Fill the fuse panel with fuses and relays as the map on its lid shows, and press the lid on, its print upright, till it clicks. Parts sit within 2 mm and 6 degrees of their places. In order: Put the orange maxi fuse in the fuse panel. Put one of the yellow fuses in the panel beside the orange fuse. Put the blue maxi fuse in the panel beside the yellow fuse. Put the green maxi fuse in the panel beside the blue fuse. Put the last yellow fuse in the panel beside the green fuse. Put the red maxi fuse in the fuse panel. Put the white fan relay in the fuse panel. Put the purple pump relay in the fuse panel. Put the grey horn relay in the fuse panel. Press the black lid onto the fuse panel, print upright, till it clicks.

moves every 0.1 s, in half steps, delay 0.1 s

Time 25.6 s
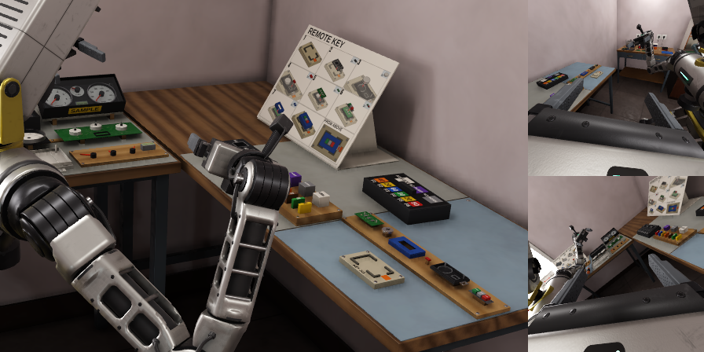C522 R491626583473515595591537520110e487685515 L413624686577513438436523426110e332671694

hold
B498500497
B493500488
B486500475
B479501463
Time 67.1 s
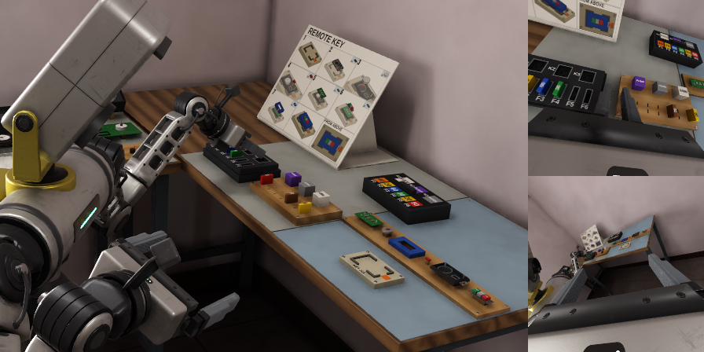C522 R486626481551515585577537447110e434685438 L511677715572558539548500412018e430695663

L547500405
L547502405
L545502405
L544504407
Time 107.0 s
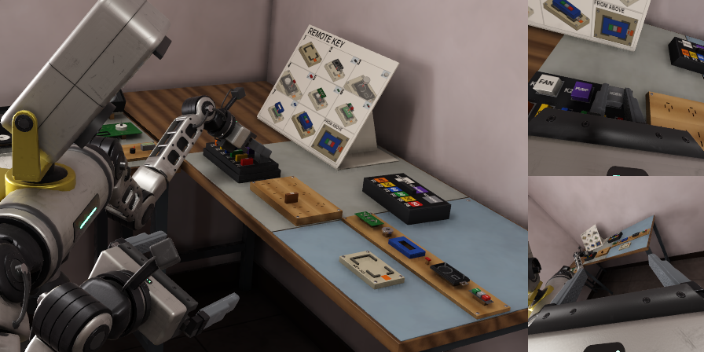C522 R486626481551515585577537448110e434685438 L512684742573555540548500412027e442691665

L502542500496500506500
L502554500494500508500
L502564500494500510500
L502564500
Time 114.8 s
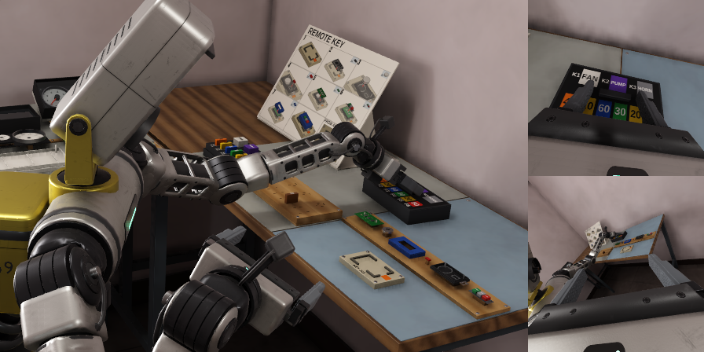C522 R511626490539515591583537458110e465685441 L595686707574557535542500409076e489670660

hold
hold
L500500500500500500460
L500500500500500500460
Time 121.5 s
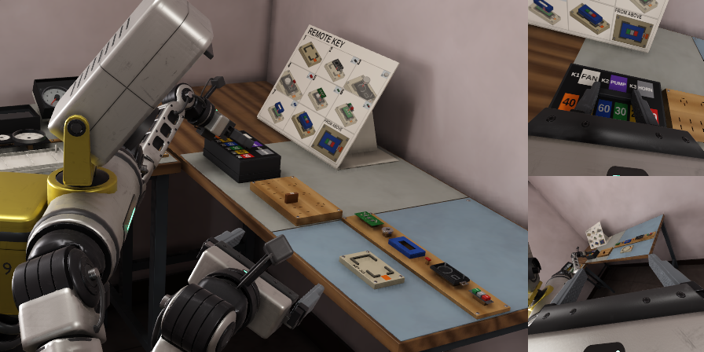C522 R511626489539515591583537458110e465685441 L500681751573556540547501412055e437686671

L500508500494500506500
L500496498496500502500
L500494498
hold
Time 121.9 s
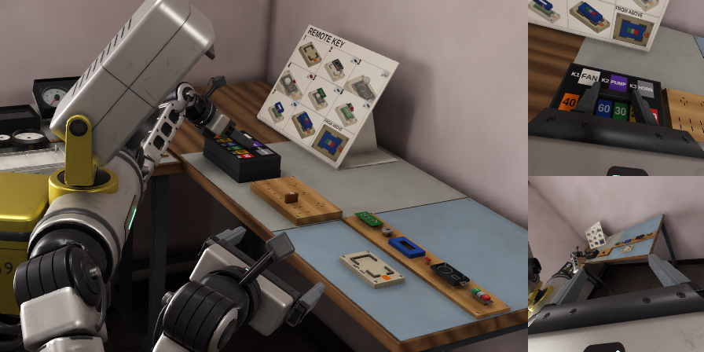C522 R511626490539515591583537458110e465685440 L500681751572557539548501412055e437685671

hold
L500494500498500500521
hold
hold
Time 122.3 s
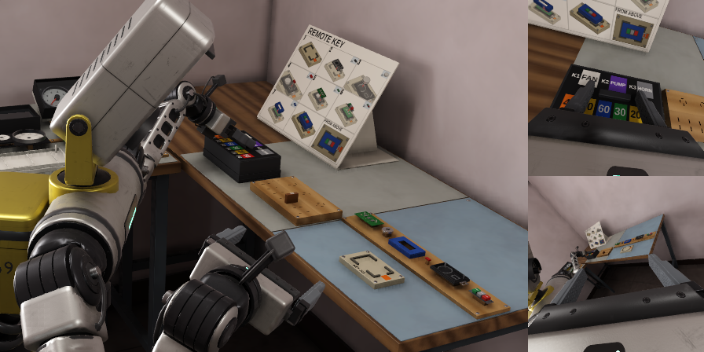C522 R511626490539515591583537458110e465685440 L500680751572557539548501412076e437684672

hold
L500500498
L498490498
L494478498
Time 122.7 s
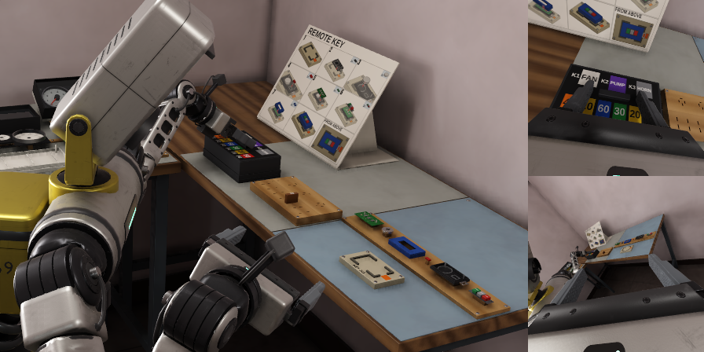C522 R511626490539515591583537458110e465685440 L500679751572558539548500412076e437684672

L490466496
L484458492
L472452485
L464448481
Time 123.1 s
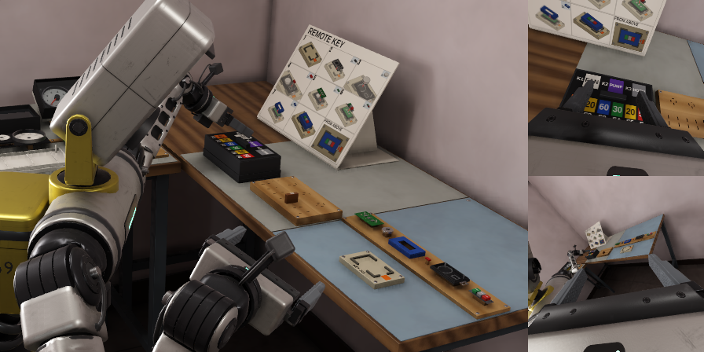C522 R511626490539515591583537458110e465685440 L496670749572558539548500412076e436681673

L464454481
L470466483
L480478489
L490486494
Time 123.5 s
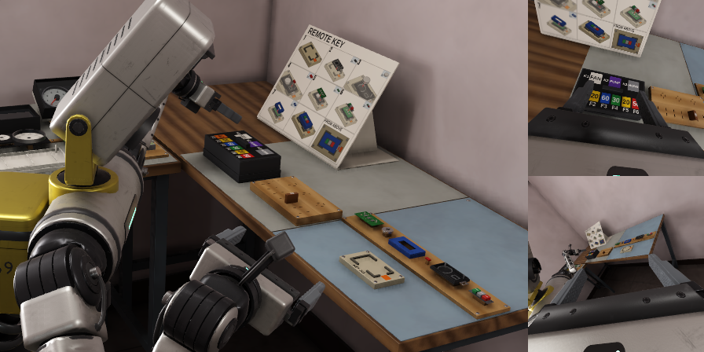C522 R511626490539515591583537458110e465685440 L490662745572558539548500412076e434680674

L496494498
hold
hold
L500500500
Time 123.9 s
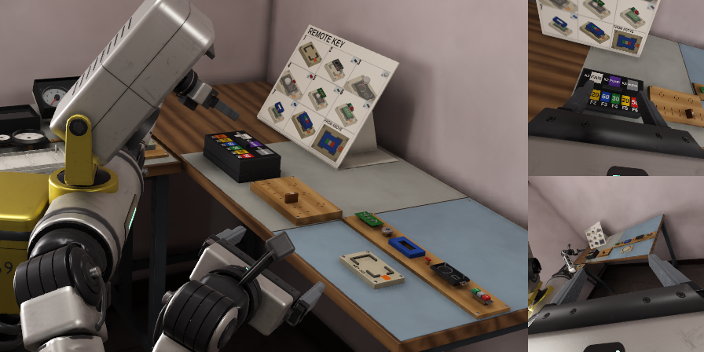C522 R511626490539515591583537458110e465685441 L489661745572558539548500412076e434680674

hold
hold
hold
hold
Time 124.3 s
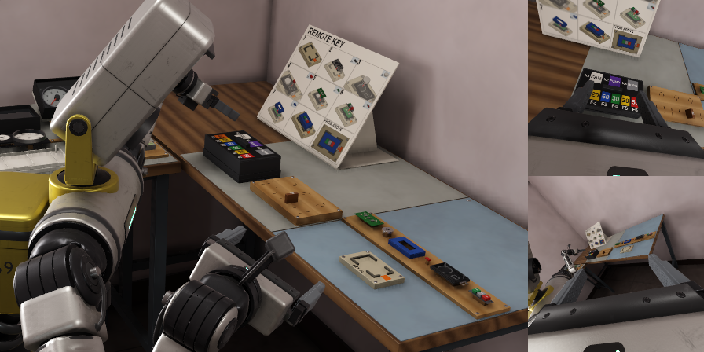C522 R511626490539515591583537458110e465685440 L489661745572558539548500412076e434680674

hold
hold
hold
hold
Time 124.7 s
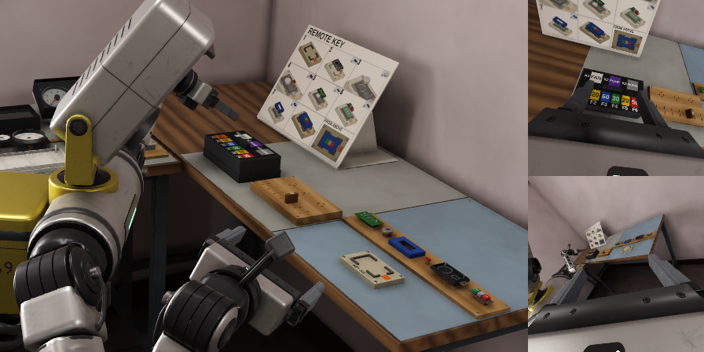C522 R511626490539515591583537458110e465685440 L489661745572558539548500412076e434680674

done
